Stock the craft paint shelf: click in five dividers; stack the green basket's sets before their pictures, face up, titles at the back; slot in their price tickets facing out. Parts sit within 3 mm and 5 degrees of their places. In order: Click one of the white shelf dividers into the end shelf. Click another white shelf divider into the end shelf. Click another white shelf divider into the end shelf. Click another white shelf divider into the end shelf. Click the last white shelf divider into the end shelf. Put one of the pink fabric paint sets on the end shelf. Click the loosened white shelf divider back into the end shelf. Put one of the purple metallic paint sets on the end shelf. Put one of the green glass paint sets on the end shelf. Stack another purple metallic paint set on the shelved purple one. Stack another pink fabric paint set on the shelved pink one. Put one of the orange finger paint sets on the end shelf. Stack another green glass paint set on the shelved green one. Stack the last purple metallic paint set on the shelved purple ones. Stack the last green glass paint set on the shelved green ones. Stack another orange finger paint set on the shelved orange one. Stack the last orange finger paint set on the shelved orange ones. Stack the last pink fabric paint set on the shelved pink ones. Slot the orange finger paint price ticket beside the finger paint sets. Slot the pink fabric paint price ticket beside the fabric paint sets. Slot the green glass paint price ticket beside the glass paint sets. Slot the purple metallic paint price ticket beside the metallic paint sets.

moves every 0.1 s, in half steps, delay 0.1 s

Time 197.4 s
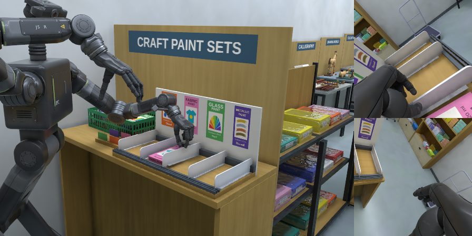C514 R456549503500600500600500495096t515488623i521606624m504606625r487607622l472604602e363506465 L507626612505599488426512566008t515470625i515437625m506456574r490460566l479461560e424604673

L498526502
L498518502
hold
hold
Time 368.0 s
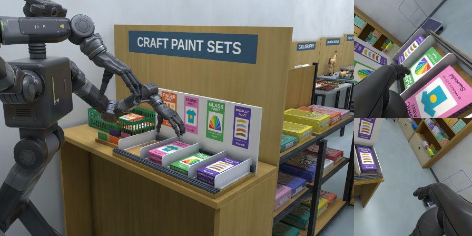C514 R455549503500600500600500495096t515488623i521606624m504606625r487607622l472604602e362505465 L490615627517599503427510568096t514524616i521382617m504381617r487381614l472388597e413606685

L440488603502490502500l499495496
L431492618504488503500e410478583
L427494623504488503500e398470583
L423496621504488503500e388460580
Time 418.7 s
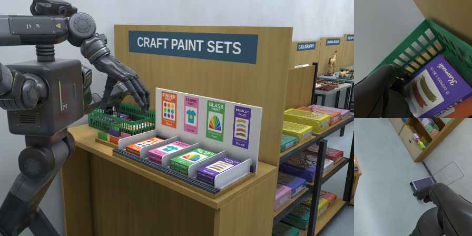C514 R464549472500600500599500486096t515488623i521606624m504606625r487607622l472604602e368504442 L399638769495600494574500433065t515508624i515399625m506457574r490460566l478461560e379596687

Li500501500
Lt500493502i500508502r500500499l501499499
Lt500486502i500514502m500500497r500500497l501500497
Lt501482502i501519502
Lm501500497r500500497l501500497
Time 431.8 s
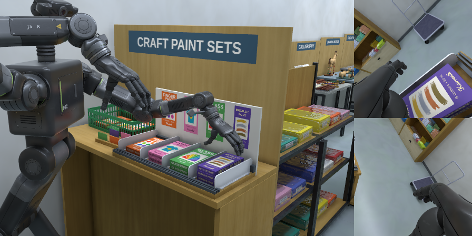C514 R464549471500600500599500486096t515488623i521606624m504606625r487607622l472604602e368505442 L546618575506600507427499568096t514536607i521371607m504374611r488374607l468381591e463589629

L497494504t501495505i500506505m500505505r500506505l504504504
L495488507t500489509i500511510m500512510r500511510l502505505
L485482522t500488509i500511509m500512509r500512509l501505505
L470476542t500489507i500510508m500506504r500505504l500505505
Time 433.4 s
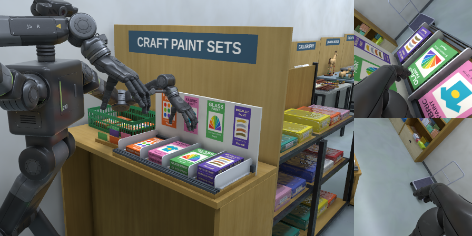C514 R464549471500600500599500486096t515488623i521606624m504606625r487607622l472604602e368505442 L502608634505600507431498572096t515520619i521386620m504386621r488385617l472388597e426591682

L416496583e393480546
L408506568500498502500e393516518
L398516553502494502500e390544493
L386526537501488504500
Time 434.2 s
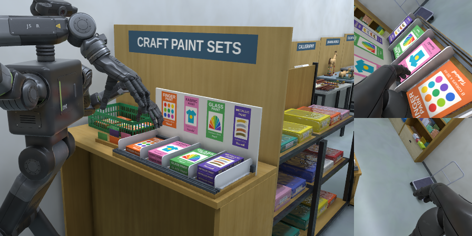C514 R464549471500600500599500486096t515488623i521606624m504606625r487607622l472604602e368504442 L460614656504600509424497565096t515520618i521386619m504385621r488385617l472388597e379599685

L423504590502486500500
L440496613502486500500
L450490626502486500500
L454486633502486498500
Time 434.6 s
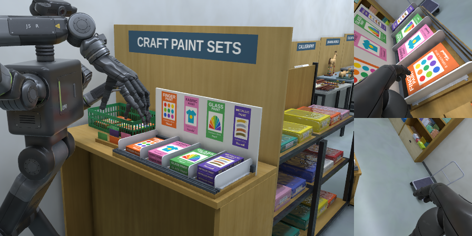C514 R464549471500600500599500486096t515488623i521606624m504606625r487607622l472604602e368504442 L445614674503599511418497558096t515520618i521386619m504385621r488385617l472388597e361602676

L456484633502486498500
L454484631502486498500
L454482633502486498500
L454482631502486498500
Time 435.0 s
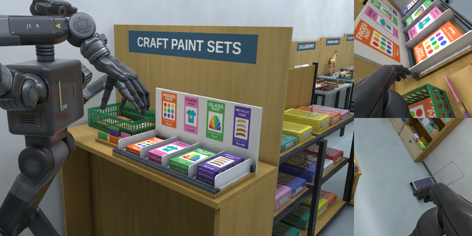C514 R464549472500600500599500486096t515488623i521606624m504606625r487607622l472604602e368504442 L436611700504599512413498550096t515520618i521386619m504385621r488385617l472388597e357599676

L456482631502486498500
L456482631502486498500
L456486627502486498500
L460494618502488498500
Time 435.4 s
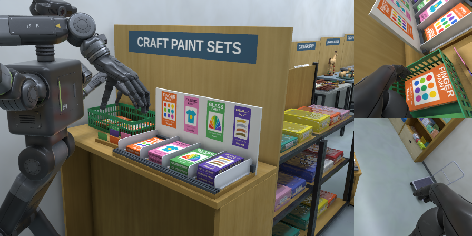C514 R464549472500600500599500486096t515488623i521606624m504606625r487607622l472604602e368504442 L427608726505599512409499542096t515520618i521386619m504385621r488385617l472388597e358593682

L466508598502488498500
L474522571
L484530544502494500500
L493530521
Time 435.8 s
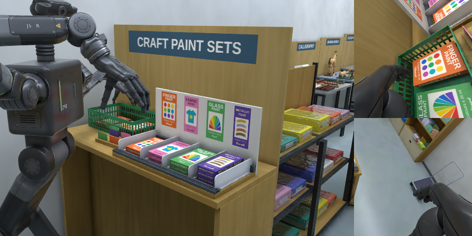C514 R464549472500600500599500486096t515488623i521606624m504606625r487607622l472604602e368504442 L420610744506599513407501536096t515520618i521386619m504385621r488385617l472388597e362587687

L499524506
hold
hold
hold
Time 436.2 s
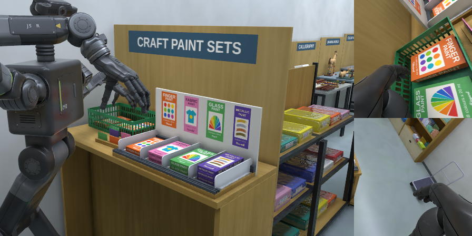C514 R464549472500600500599500486096t515488623i521606624m504606625r487607622l472604602e368504442 L420614746505599514406500535096t515520618i521386619m504385621r488385617l472388597e363588687

hold
hold
L505500497
L505500495
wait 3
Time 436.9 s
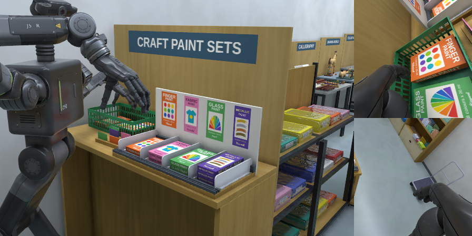C514 R464549472500600500599500486096t515488623i521606624m504606625r487607622l472604602e368504442 L420614746505599514406500535096t515520618i521386619m504385621r488385617l472388597e362588687

L502498498500508500500
L502498498500516500500
L502500498500526500500
L500502498502534500500
L500504498502540500500
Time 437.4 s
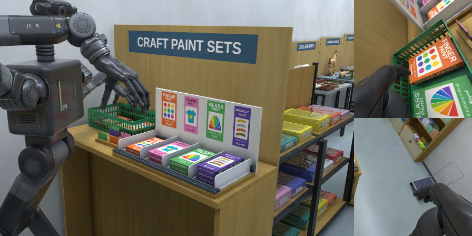C514 R464549472500600500599500486096t515488623i521606624m504606625r487607622l472604602e368504442 L420615746507599513410500544096t515520618i521386619m504385621r488385617l472388597e364587688

L500508498500538500500
L500522498500532500500
L500540498500524500500
L502562498
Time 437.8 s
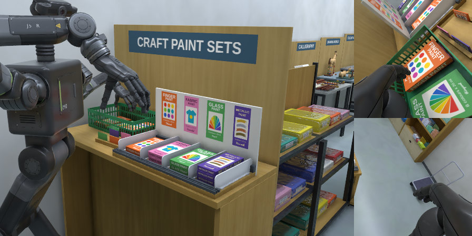C514 R464549472500600500599500486096t515488623i521606624m504606625r487607622l472604602e368504442 L420617746510599511424500565096t515520618i521386619m504385621r488385617l472388597e368583692

L502576498500504500500
L500584498
L502578498
L502558498
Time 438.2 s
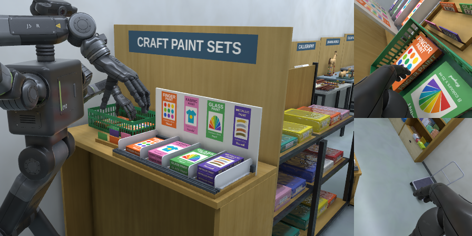C514 R464549472500600500599500486096t515488623i521606624m504606625r487607622l472604602e368504442 L420632746511599510428500569096t515520618i521386619m504385621r488385617l472388597e371586691

L502540498
L500530498
L500526498
L498526498
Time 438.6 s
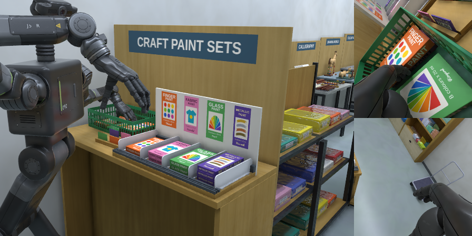C514 R464549472500600500599500486096t515488623i521606624m504606625r487607622l472604602e368504442 L420641746511599511428500569096t515522618i521386619m504385621r488385617l472388597e373589690

L498528498
L498526500t501498501
Lm500500499
L498524502t502497502
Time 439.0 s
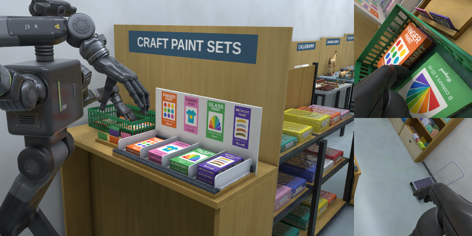C514 R464549470500600500599500486096t515488623i521606624m504606625r487607622l472604602e368504442 L420642745509599514428496569096t513523617i521386619m504385621r488385617l472388597e373589690

Lt502496502
Lt502495502
Lt503494502
L496520501t503493503
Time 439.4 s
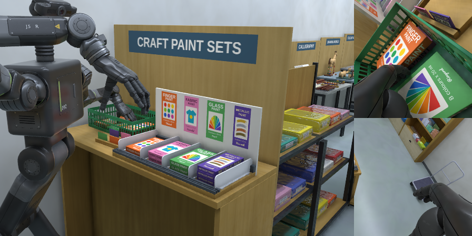C514 R464549471500600500599500486096t515488623i521606624m504606625r487607622l472604602e368504442 L421643745508599515428495569096t514524617i521386619m504385620r488385617l472388597e373590689

L496516501
L496508499t503493503
L496496499
L498482500t504492503
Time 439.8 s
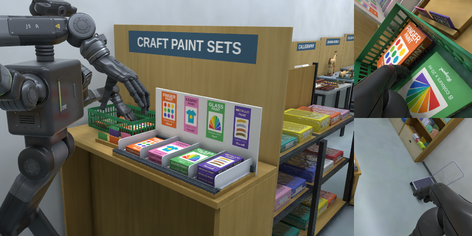C514 R464549471500600500599500486096t515488623i521606624m504606625r487607622l472604602e368504442 L420642746508599514428496569096t514523617i521386619m504385620r488385617l472388597e373590690

L500470500t504493502
L502464498t504495501
L503468496t500502499
L501478494t498505499
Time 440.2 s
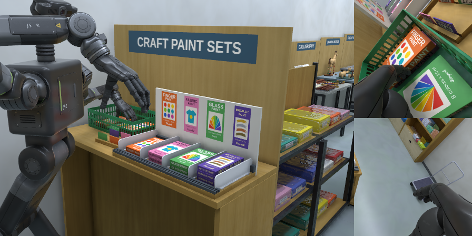C514 R464548472500600500599500486096t515488623i521606624m504606625r487607622l472604602e368504442 L420637746510599511428500569096t518515620i521386619m504385620r488385617l472388597e372588690

Lt497505499
L502494498t498503499
hold
hold
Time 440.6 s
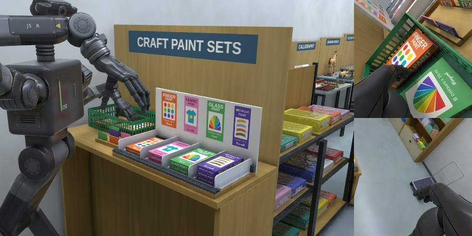C514 R464549472500600500599500486096t515488623i521606624m504606625r487607622l472604602e368504442 L420635746511599511428500569096t515520619i521386619m504385620r488385617l472388597e371588690

Li500501500m500499500r500501501
L503500496t500497502i500502502m500501502r500504502l500504503
L505504495t500491503i500505502m500502501
L505508495t500499500i500502501m500502501l500501501
L503508496t500496501i500505502m500502500l500501501
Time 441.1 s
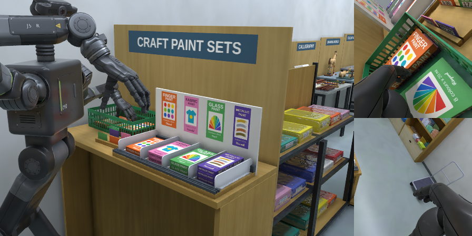C514 R464549472500600500599500486096t515488623i521606624m504606625r487607622l472604602e368504442 L420636745511599511428500569096t515515620i521389621m504386621r488388619l472391599e372588690

L502510498t500484504i500511504m500506502
L502510498t500500501i500499500m500500501
Lt500489503i500506502m500504502
L500500498t500510498i500494498m500499501
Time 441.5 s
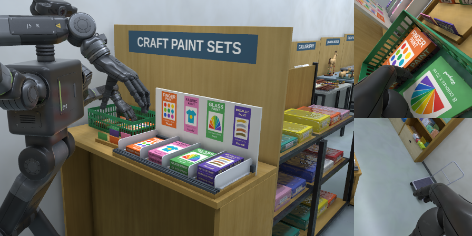C514 R464548472500600500599500486096t515488623i521606624m504606625r487607622l472604602e368504442 L421638745511599511428500569096t515509623i521394623m504389622r488389619l472392600e372589690

Lt500507498
Lm500499500
hold
L500500498
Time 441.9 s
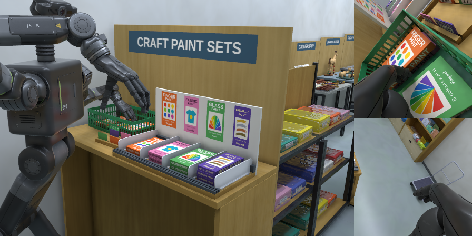C514 R464549472500600500599500486096t515488623i521606624m504606625r487607622l472604602e368504442 L420639745511599511428500569096t515516621i521390622m504389623r488389619l472392600e372589690

L498502502
L497506504
L498508502
L500508498
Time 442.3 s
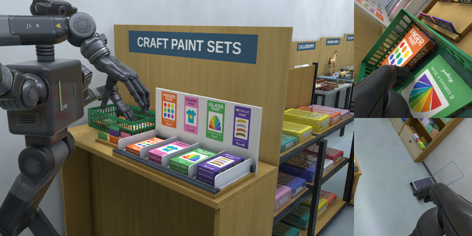C514 R464549472500600500599500486096t515488623i521606624m504606625r487607622l472604602e368504442 L420640746511599511428500569096t515516621i521390622m504389623r488389619l472392600e373589690

L502508498
L502512498
L500514498
L502500500500500500500
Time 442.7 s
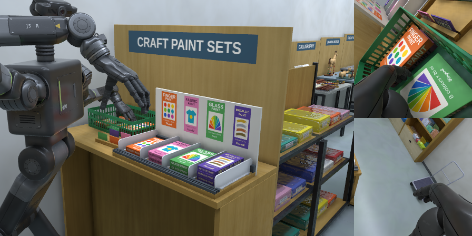C514 R464549471500600500599500486096t515488623i521606624m504606625r487607622l472604602e368504442 L420641746510599512428499569096t515518620i521390622m504389623r488389619l472392600e373589690

L500498500t501498501
hold
hold
hold
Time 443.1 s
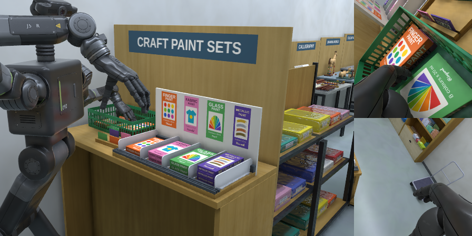C514 R464549472500600500599500486096t515488623i521606624m504606625r487607622l472604602e368504442 L420641746510599512428499569096t515517621i521390622m504389623r488389619l472392600e373589690

Lt501499500
hold
L502498498496500497500
hold
L503496496496500497500t502498501
L505498493
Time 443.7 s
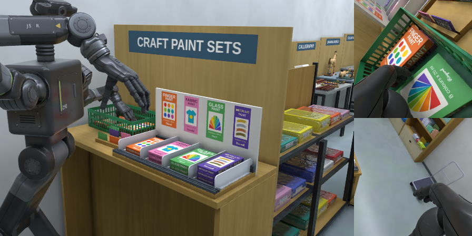C514 R464549472500600500599500486096t515488623i521606624m504606625r487607622l472604602e368504442 L420640746510599511428500569096t515517620i521390622m504389623r488389619l472392600e373589690

L505502493
L505506495
L503510496
L500514498
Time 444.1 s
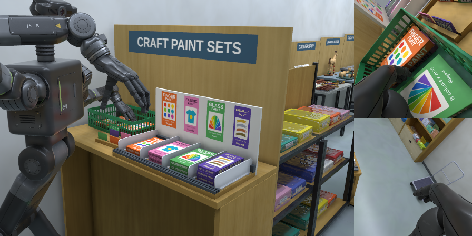C514 R464549472500600500599500486096t515488623i521606624m504606625r487607622l472604602e368504442 L420640745511599510428501569096t515518620i521390622m504389623r488389619l472392600e373589690

L500516498t502496501
L502500500500500500500t502495502
L500498500496500497500t502494502
L502498500496500497500
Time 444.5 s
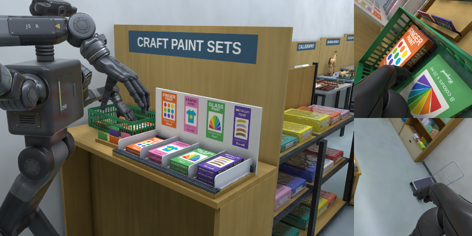C514 R464549471500600500599500486096t515488623i521606624m504606625r487607622l472604602e368504442 L420641745509599512428499569096t515519620i521390622m504389623r488389619l472392600e373589690

Lt501495501
hold
hold
L501498496497500495500
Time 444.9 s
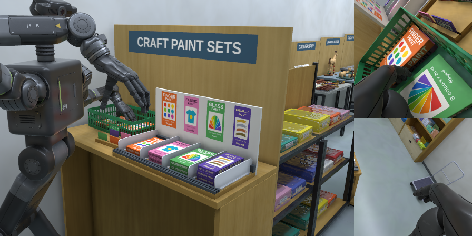C514 R464549472500600500599500486096t515488623i521606624m504606625r487607622l472604602e368504442 L420640745510599511428499569096t516517620i521390622m504389623r488389619l472392600e373589690

L501496496
L502494498t500500501
L504492499t499503500
Lt499503499
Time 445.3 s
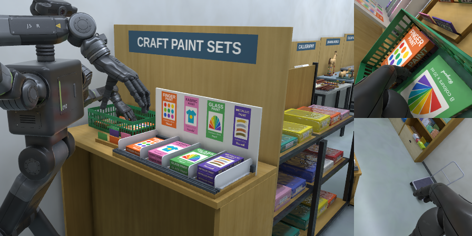C514 R464549472500600500599500486096t515488623i521606624m504606625r487607622l472604602e368504442 L420640745512599510428502569096t516513621i521390622m504389623r488389619l472392600e373589690

Lt499502499
hold
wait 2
L501498496
L501500496
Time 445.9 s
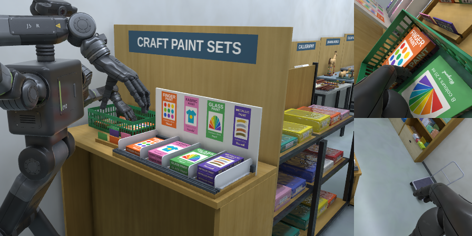C514 R464549472500600500599500486096t515488623i521606624m504606625r487607622l472604602e368504442 L421640745512599510428502569096t515517621i521390622m504389623r488389619l472392600e373589690

L500502498
L502506498
L502508498
L500510498
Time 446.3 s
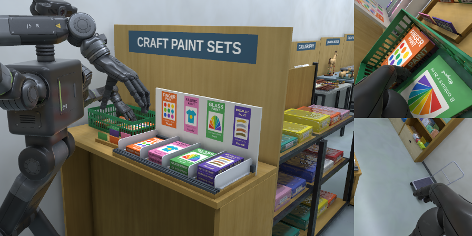C514 R464549472500600500599500486096t515488623i521606624m504606625r487607622l472604602e368504442 L420641745512599510428502569096t515516621i521390622m504389623r488389619l472392600e373589690

L500508498498498500500
L500508498
L502508498500500500500
L502508498
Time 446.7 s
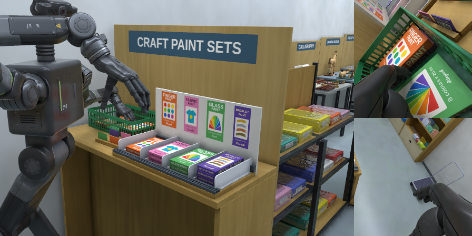C514 R464549472500600500599500486096t515488623i521606624m504606625r487607622l472604602e368504442 L420643745512599509427503569096t515516621i521390622m504389623r488389619l472392600e374590690

L502510498t500501500
L502510498
L502508498
L502506498t501499500
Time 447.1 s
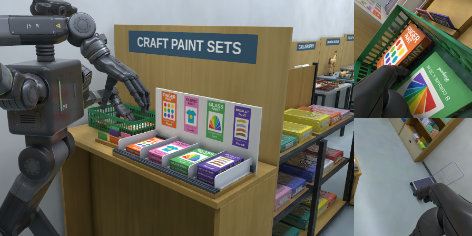C514 R464549472500600500599500486096t515488623i521606624m504606625r487607622l472604602e368504442 L420645745512599509428502569096t515518621i521390622m504389623r488389619l472392600e374590690

hold
L500500498
Li500501500
hold
Li500502501m500503502r500502501l500505503
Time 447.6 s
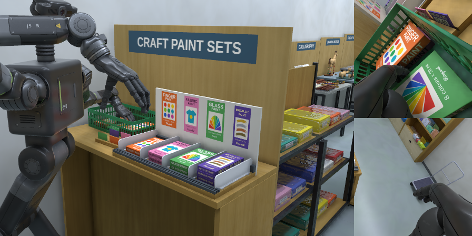C514 R464549472500600500599500486096t515488623i521606624m504606625r487607622l472604602e368504442 L420646745512599509428502569096t515517620i521389621m504389623r488389619l472392600e375590690

L498498500i500501500m500505502r500505503l500507504
L497496504m500506502
Li500501500m500506501r500505501l500501501
Lt500494502i500504502m500502500r500504500
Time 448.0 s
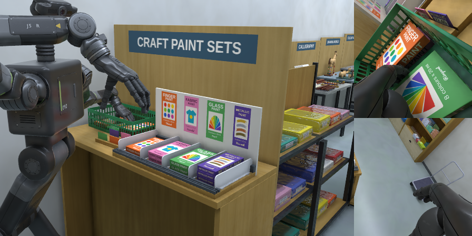C514 R464549472500600500599500486096t515488623i521606624m504606625r487607622l472604602e368504442 L420646745512599509428502569096t516517620i521390621m504393625r488392622l472398603e375590690

Lt499485504i500507503m500503500r500502500
Lt499478505i500511504m500505501r500503501l501501500
Lt499481504m500506501r500505501
L502496498t499483503m500507501r500506502
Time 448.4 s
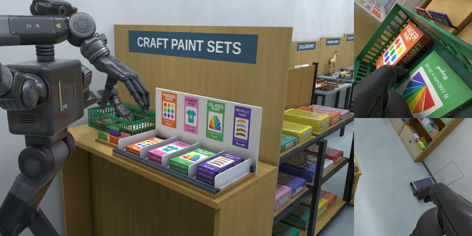C514 R464548472500600500599500486096t515488623i521606624m504606625r487607622l472604602e368504442 L420646746512599509428502569096t516513622i521390622m504393625r488393621l472398603e375590690

L500494498
L500488498t498484503
L501482496
L503476496
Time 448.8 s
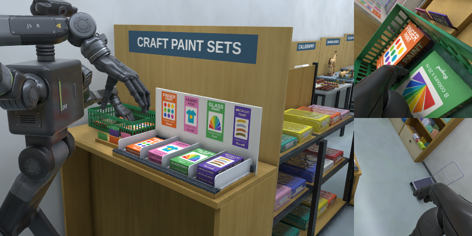C514 R464548472500600500599500486096t515488623i521606624m504606625r487607622l472604602e368504442 L420645746512599509428502569096t516512622i521390622m504393625r487393621l472398603e375590690

L503474496
L502476498t497485502r501505501
hold
hold
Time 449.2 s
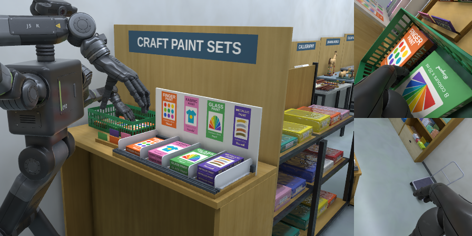C514 R464549472500600500599500486096t515488623i521606624m504606625r487607622l472604602e368504442 L420641746512599509428502569096t516511623i521390622m504392625r488392621l472398603e373589690

Lt496488502i500513504m501510501r501505501
hold
L501494496
L501484496
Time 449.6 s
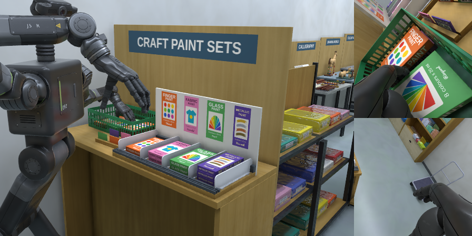C514 R464549472500600500599500486096t515488623i521606624m504606625r487607622l472604602e368504442 L420641746512599509428502569096t516512623i521390622m504392625r488392621l472398603e373589690

L500470498
L502444498
L502420498
L503400494
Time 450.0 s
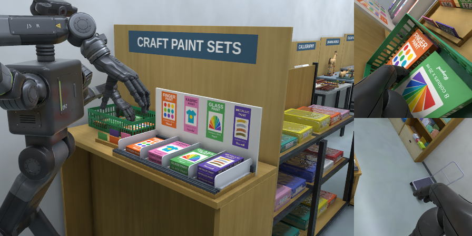C514 R464548472500600500599500486096t515488623i521606624m504606625r487607622l472604602e368504442 L420634746512599509428502569096t515512623i521390622m504392625r488392621l472398603e372588690

L505390491
L510402471
L515422448e469502488
L522454412e445514472
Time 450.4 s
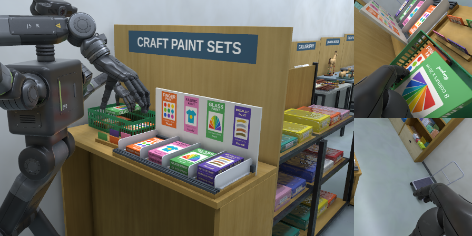C514 R464549472500600500599500486096t515488623i521606624m504606625r487607622l472604602e368504442 L421615742512599509428502569096t515512623i521390622m504392625r488392621l472398603e369584692

L530478387e443528462
L534496367e452544453
L537502360498502500500
L540504358t498488502i499511503r500505502
